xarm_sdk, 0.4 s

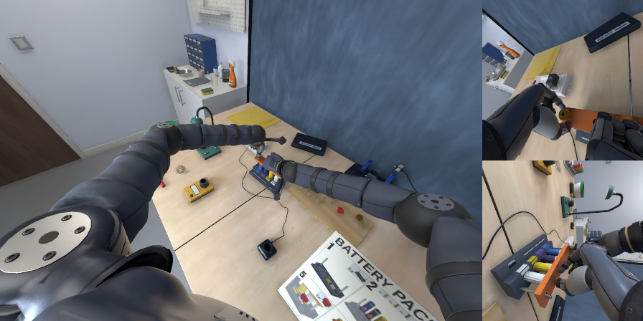R 647 145 114, 67 -8 -74, 12 99 1, 2, tips 15 34 125, 16 59 125, 6 44 74, -10 40 66, -21 39 59. L 688 244 119, 0 0 -100, -96 -29 0, 15, tips 15 -26 124, 15 -68 125, 7 -45 70, -10 -42 62, -22 -40 56. Base. Head 29 46. Camera 119 38 687, 61 33 -71, 48 -88 0
right.set_servo_cartesian([646.8, 145.2, 114.0, 179.4, 42.5, 172.7])
right.set_gripper_position(21)
right.move_thumb(14.6, 34.1, 124.5)
right.move_index(15.7, 59.0, 125.4)
right.move_middle(6.4, 43.9, 74.4)
right.move_ring(-9.7, 40.0, 66.3)
right.move_little(-21.3, 38.9, 59.5)
left.set_servo_cartesian([688.4, 244.4, 119.1, 179.9, 0.0, -72.9])
left.set_gripper_position(134)
left.move_thumb(15.1, -26.0, 124.2)
left.move_index(15.2, -67.6, 125.4)
left.move_middle(6.8, -44.6, 69.8)
left.move_ring(-9.8, -42.0, 61.7)
left.move_little(-21.6, -40.5, 55.8)
base.move(0.0, 0.0, 0.0)
head.move(28.5, 45.7)

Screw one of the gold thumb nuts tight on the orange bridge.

right.set_servo_cartesian([646.3, 145.0, 105.8, 180.0, 41.9, 173.1])
right.set_gripper_position(30)
right.move_thumb(17.6, 35.0, 123.5)
right.move_index(15.6, 61.5, 126.2)
right.move_middle(6.3, 43.7, 74.6)
right.move_ring(-9.7, 40.1, 66.4)
right.move_little(-21.4, 39.0, 60.2)
left.set_servo_cartesian([689.7, 244.6, 117.7, 179.8, 0.0, -72.9])
left.set_gripper_position(0)
left.move_thumb(13.8, -40.6, 121.7)
left.move_index(17.1, -51.6, 122.5)
left.move_middle(6.8, -44.6, 69.1)
left.move_ring(-9.8, -42.0, 61.9)
left.move_little(-20.9, -40.5, 55.0)
